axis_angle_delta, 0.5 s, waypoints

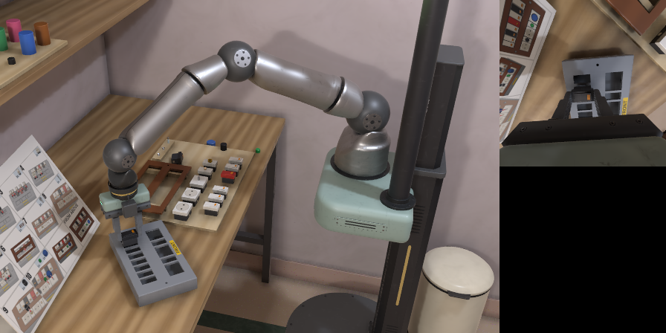R 571 381 73, -1 0 -100, -75 -66 0, 41. Base. Camera 23 1431 996, 19 -83 -53, -97 -24 2

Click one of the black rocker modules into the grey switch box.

position: 0.0 0.0 -2.0; rotation: 0.61 0.80 -0.01 0.2; gripper: 3.1
